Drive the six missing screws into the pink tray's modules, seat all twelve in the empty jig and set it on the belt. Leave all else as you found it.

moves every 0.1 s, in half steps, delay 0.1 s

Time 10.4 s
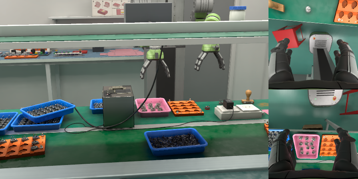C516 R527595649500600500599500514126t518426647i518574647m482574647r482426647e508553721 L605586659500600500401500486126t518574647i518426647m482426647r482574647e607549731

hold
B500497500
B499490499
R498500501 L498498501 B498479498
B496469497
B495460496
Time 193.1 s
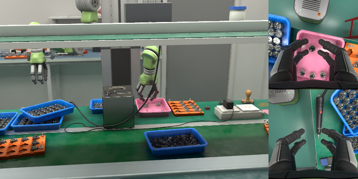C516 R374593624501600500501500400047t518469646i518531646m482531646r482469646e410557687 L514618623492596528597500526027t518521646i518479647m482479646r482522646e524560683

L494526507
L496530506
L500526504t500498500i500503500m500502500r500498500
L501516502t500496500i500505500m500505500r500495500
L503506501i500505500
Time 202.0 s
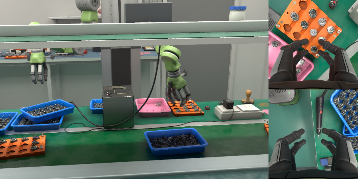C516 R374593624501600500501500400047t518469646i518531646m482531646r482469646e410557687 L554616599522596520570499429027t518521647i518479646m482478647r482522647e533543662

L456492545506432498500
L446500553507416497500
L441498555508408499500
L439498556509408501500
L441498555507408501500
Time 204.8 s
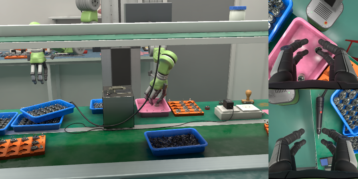C516 R374593625501600500501500400047t518469646i518531646m482531646r482469646e410557687 L523622623474592531577500564027t518521647i518479646m482478647r482521646e531561680

L480502489
L483502490
hold
L498502501r500501501
hold
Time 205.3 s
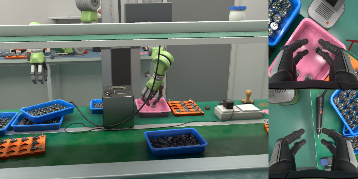C516 R374593624501600500501500400047t518469646i518531646m482531646r482469646e410557687 L518622619474592531577500564027t518521647i518479646m482478647r482521646e530560677

hold
L502484504r500501501
L502466506501498502500
L506458510500486500500
L511462517500474500500r500499499
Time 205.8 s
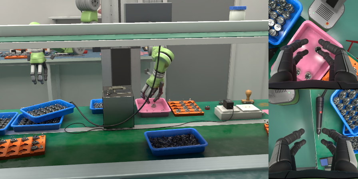C516 R374593624501600500501500400047t518469646i518531646m482531646r482469646e410557687 L518618620473591531575500566027t518521647i518479646m482478647r482522647e530559677

L515482520501468502500
L517504519501468502500
L511516511500480500500
L503518503500492500500
hold
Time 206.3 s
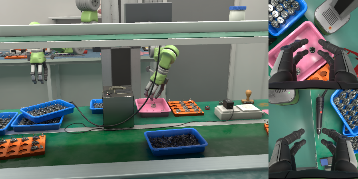C516 R374593625501600500501500400047t518469646i518531646m482531646r482469646e410557687 L521617623467591523558500582027t518521647i518479646m482478647r482521646e532563685

L501502502
hold
hold
hold
hold
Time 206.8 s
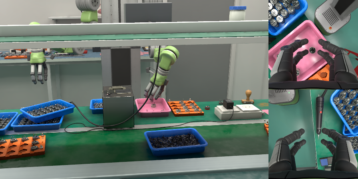C516 R374593625501600500501500400047t518469646i518531646m482531646r482469646e410557687 L521617623467591523557500582027t518521647i518479646m482478647r482521646e532564685

hold
L501514502
L499528503
L498530501
L500526500t500497500i500502500m500503500r500498500
L501516502t500495500i500504500m500505500r500496500
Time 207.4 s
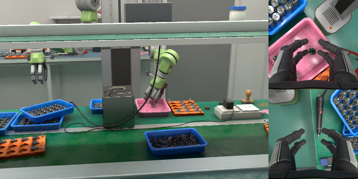C516 R374593624501600500501500400047t518469646i518531646m482531646r482469646e410557687 L521622623467591523558500582027t518521647i518479646m482478647r482521646e532565685

L502506504t500495500i500505500m500505500
Lt500495500i500505500m500505500r500496500
Lt500499500i500502500m500501500r500499500
L501500502t500497499i500504499m500506498r500494499
Lt500496498i500506497m500509496r500491497
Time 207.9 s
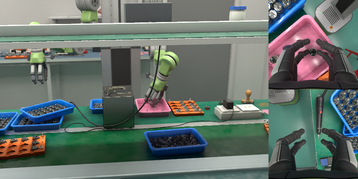C516 R374593625501600500501500400047t518469646i518531646m482531646r482469646e410557687 L521625623467591523557500582015t518515647i518484646m482481647r482519647e532565685

hold
L501496502m500509497
L501480502
L503460501500502500500
L506450500500508500500
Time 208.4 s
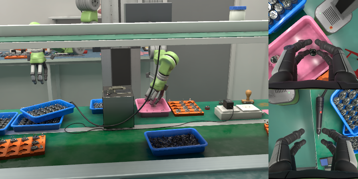C516 R374593624501600500501500400047t518469646i518531646m482531646r482469646e410557687 L521623623467591523557500582006t518511645i518489644m482482646r482518647e532565685

L512450497500520500500
L525470492500540500500
L538490486500558500500
L548498480502576499500
L555498477500588500500
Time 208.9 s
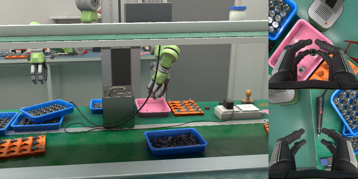C516 R374593625501600500501500400047t518469646i518531646m482531646r482469646e410557687 L526614621475591531578501562005t518511645i518490644m482482646r482518647e533557678

L559496475500592500500
L562498476499592498500
L561498474497594499500
L558498473497592499500
L552498474497582499500
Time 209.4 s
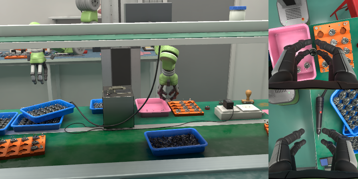C516 R374593624501600500501500400047t518469646i518531646m482531646r482469646e410557687 L543614614507591540598501481005t518511645i518490644m482482646r482518647e532545665

L545502477499570498500
L531514485499548498500
L518526492498528501500
L510530498498514501500
L503528501
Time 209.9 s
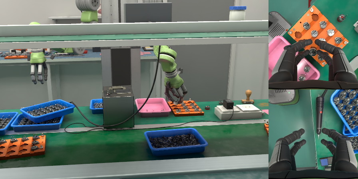C516 R374593624501600500501500400047t518469646i518531646m482531646r482469646e410557687 L554617608527591530573501432005t518511645i518490644m482482646r482518647e531545665

L499516503
hold
hold
hold
hold
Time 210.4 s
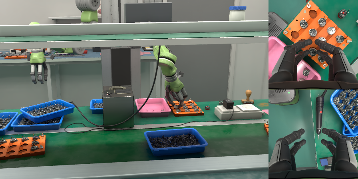C516 R374593624501600500501500400047t518469646i518531646m482531646r482469646e410557687 L554621608528591529572500430005t518511645i518490644m482482646r482518647e531546665

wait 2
L502500504499506498500
L502500504498510496500
L502502504
hold
L499502503
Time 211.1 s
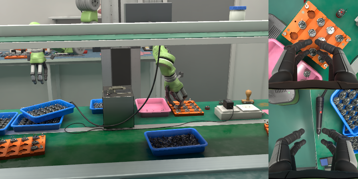C516 R374593624501600500501500400047t518469646i518531646m482531646r482469646e410557687 L555621608531591527569498427005t518511645i518490644m482482646r482518647e531548666

L501502502
L501502502
L502502504
L502502504
hold
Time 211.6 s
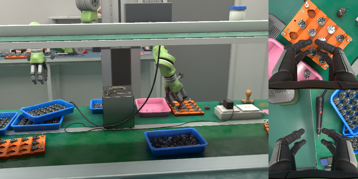C516 R374593624501600500501500400047t518469646i518531646m482531646r482469646e410557687 L555622608531591527569499427005t518511645i518490644m482482646r482518647e531548666

L501500502
hold
hold
hold
L500498504
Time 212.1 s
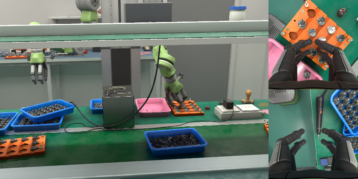C516 R374593624501600500501500400047t518469646i518531646m482531646r482469646e410557687 L555623608531591527569499427005t518511645i518490644m482482646r482518647e531548666

L499498507
Lt500502500i500497501m500505498r500495498
Lt500507501i500493502m500500499r500499499
Lt500510502i500489503m500496500r500502500
Lr500502500
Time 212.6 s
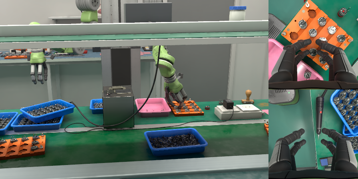C516 R374593624501600500501500400047t518469646i518531646m482531646r482469646e410557687 L554623608531591527569498427013t518515645i518486645m482482646r482520646e531548667

Lm500497501r500502500
hold
Lt500501500
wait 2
L501498502
hold
L501494502
L501480502
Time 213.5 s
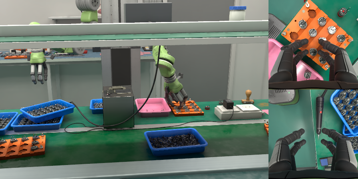C516 R374593624501600500501500400047t518469646i518531646m482531646r482469646e410557687 L554622608531591527569499427027t518522647i518479647m482478647r482522647e531548667

L496464502
L471460493496504506500
L438468482493510509500
L410482471489514515500
L392496465488516518500
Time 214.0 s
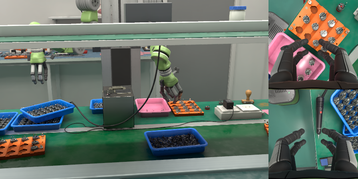C516 R374593625501600500501500400047t518469646i518531646m482531646r482469646e410557687 L545615605528594522565499424027t518522647i518479647m482478647r482522647e528547668

L397504467488514518500
L418510476489510515500
L455514486493506509500
L486516497
L500510500499500503500
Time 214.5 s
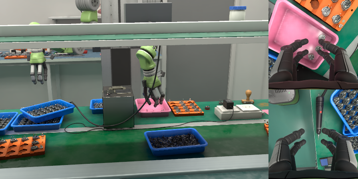C516 R374593624502600500501500400047t518469646i518531646m482531646r482469646e410557687 L524617598518598512557500418027t518522647i518479647m482478647r482522647e521548667

hold
hold
hold
hold
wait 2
L504514505
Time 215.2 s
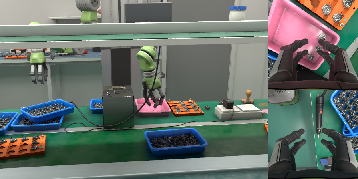C516 R374593624502600500501500400047t518469646i518531646m482531646r482469646e410557687 L524618597517598512557500418027t518522647i518479647m482478647r482522647e521548667

L504528505
L502524506
L502512504
L500506506
L499502513
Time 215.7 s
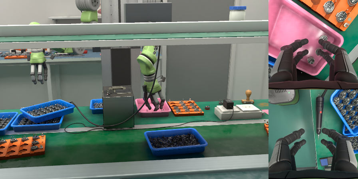C516 R374593624501600500501500400047t518469646i518531646m482531646r482469646e410557687 L524623598517598512557500418027t518522647i518479647m482478647r482522646e521549667

L500504522
L500504526r500500501
L499502529r500500501
L499502529
L500502520
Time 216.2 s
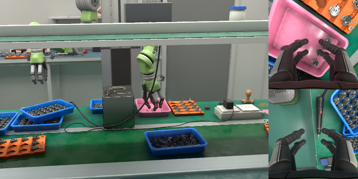C516 R374593625502600500501500400047t518469646i518531646m482531646r482469646e410557687 L523623603517598511557499418027t518522647i518479647m482478647r482521646e521553672

L502502510
hold
hold
L502484504
L503466503502502499500
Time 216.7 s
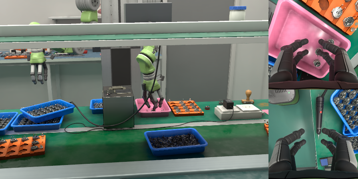C516 R374593624502600500501500400047t518469646i518531646m482531646r482469646e410557687 L523623605517598512557500418027t518522647i518479647m482478647r482521647e521554674

L505458496501518497500
L505462491504536494500
L506474484505562487500
L507490480504582483500
L505498476501590482500
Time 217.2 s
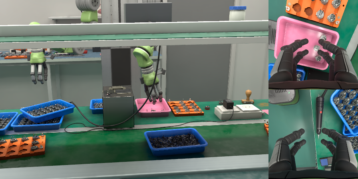C516 R374593625501600500501500400047t518469646i518531646m482531646r482469646e410557687 L525614601527596506524500403027t518522647i518479647m482478647r482521647e520551674

L503498477499590483500
L504502483498574486500
L504508490497552488500
L503514497498528494500
L502518499497510499500
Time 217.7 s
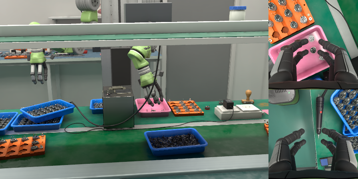C516 R374593625501600500501500400047t518469646i518531646m482531646r482469646e410557687 L526615596537591484459501409027t518522647i518479647m482478647r482521647e518555681

L501512502
hold
hold
hold
hold
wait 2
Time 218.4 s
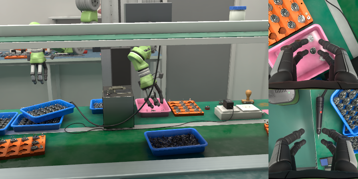C516 R374593625501600500501500400047t518469646i518531646m482531646r482469646e410557687 L526618596537591482457500410027t518522647i518479647m482478647r482521647e518556682

L501514502
L499526503
L497528503
L499526503t500497500i500503500m500503500r500496500
L501518502t500495500i500505500m500506500r500494500
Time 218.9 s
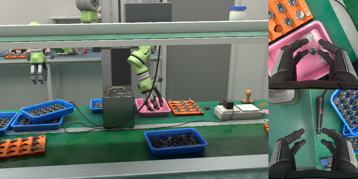C516 R374593624501600500501500400047t518469646i518531646m482531646r482469646e410557687 L525623596537591483457500410027t518522647i518479647m482478647r482521647e518557682

Lt500495500
L503500501t500495500i500505500m500501500r500499500
Lt500498499i500503499m500505498r500495498
Lt500496498i500507497m500510496r500490496
hold
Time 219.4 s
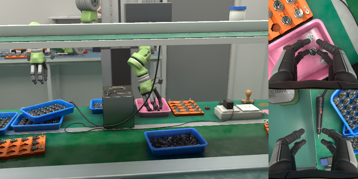C516 R374593625502600500501500400047t518469646i518531646m482531646r482469646e410557687 L525625596537591482457500410014t518515646i518485646m482481647r482518647e518558682

Lr500490497
L502496504
L502480504
L501460502
L503450503500494500500
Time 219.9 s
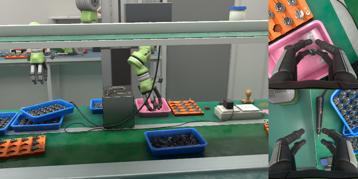C516 R374593624501600500501500400047t518469646i518531646m482531646r482469646e410557687 L525622596537591482457500410006t518512645i518490644m482481647r482518647e518558682

L508452508500486500500
L513468510500472500500
L520488516500458500500
L526498521500442500500
L532500525502428499500
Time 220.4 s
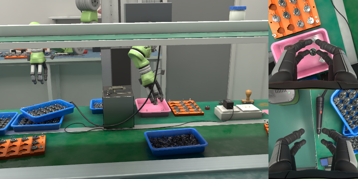C516 R374593625502600500501500400047t518469646i518531646m482531646r482469646e410557687 L528614599540591492482499402006t518512645i518490644m482481647r482518647e518554680

L536498528502416499500
L537498532500408500500
L535498533500406500500
L535498533500406500500
L535498531501406502500
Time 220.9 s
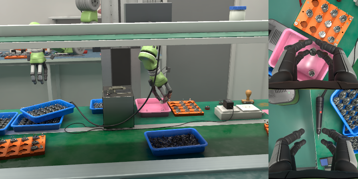C516 R374593624501600500501500400047t518469646i518531646m482531646r482469646e410557687 L537614607533591524561499421006t518512645i518490644m482481647r482518647e522549670

L533498532501406502500
L532498530500406500500
L531498528500408500500
L530498524500414500500
L527500523500422500500
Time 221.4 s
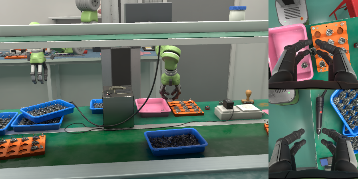C516 R374593624502600500501500400047t518469646i518531646m482531646r482469646e410557687 L545614615501592540600500498006t518512645i518490644m482481647r482518647e534547666

L523498519500436500500
L517500515501450502500
L511512511500466500500
L508524508500480500500
L503528503
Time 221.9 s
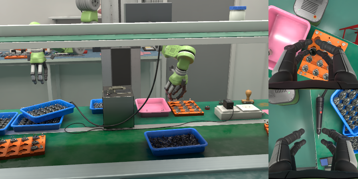C516 R374593625501600500501500400047t518469646i518531646m482531646r482469646e410557687 L549616619482591536589500546006t518512645i518490644m482481647r482518647e541552671

L501526502
L499516503500500500500
hold
L502500504
hold
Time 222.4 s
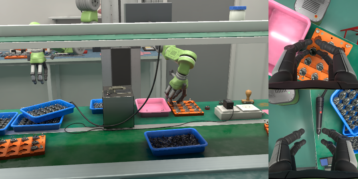C516 R374593624501600500501500400047t518469646i518531646m482531646r482469646e410557687 L549621619480591536588500548006t518512645i518490644m482481647r482518647e542554670

L501498502
hold
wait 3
L499498503500498500500
L499498503501496502500
L499500503
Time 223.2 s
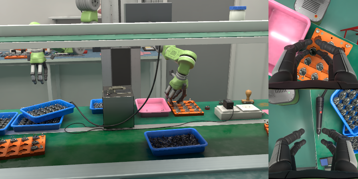C516 R374593624501600500501500400047t518469646i518531646m482531646r482469646e410557687 L549621619480591536588500548006t518512645i518490644m482481647r482518647e542554670

hold
L501502502
L501502502
L500502504
L500502504
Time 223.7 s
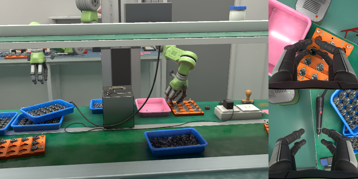C516 R374593624501600500501500400047t518469646i518531646m482531646r482469646e410557687 L549622619479591536587500549006t518512645i518490644m482481647r482518647e542553670

L502502504
L501502502
hold
hold
hold
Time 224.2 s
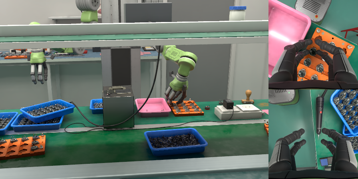C516 R374593624501600500501500400047t518469646i518531646m482531646r482469646e410557687 L549623619479591536587500549006t518512645i518490644m482481647r482518647e542554670

L500498504
hold
L500498504t500502501i500497501m500506498r500494498
Lt500506501i500492502m500501499r500499499
Lt500509502i500489503m500498500r500503500
Li500491502m500497500r500504500
